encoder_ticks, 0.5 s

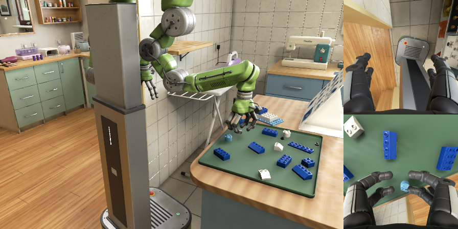R joints 70 -48 76 80 127 139 -110, 180 -469 69, 1 0 -100, -97 22 -1, 29, tips 19 -22 130, 18 22 131, -18 22 131, -18 -22 131. L joints 1 -57 30 139 119 148 -141, 192 200 78, 0 0 -100, 18 -98 0, 126, tips 18 74 147, 18 -74 147, -18 -74 147, -18 74 147. Torso joints 756. Base. Camera -705 -986 549, 63 68 -38, 73 -69 -1
2844,1506,2915,2955,3496,3627,797,29,19,-22,130,18,22,131,-18,22,131,-18,-22,131,2057,1401,2393,3634,3406,3735,442,126,18,74,147,18,-74,147,-18,-74,147,-18,74,147,756,0,0,2048

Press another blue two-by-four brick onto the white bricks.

3104,1477,2914,2947,3539,3557,598,28,18,-22,131,18,22,131,-18,22,131,-18,-22,131,2056,1402,2393,3634,3406,3735,442,126,18,74,147,18,-74,147,-18,-74,147,-18,74,147,756,0,0,2048
